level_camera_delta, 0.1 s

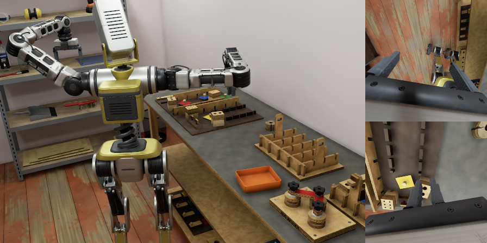R 218 691 1887, 0 100 -1, 67 0 -74, 18. L -609 493 1920, 0 100 0, 100 0 1, 110. Base. Camera 1713, -2 41 91, 100 6 0

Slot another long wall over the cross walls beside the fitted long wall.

R452503537501511500500 L500500500 B500500500
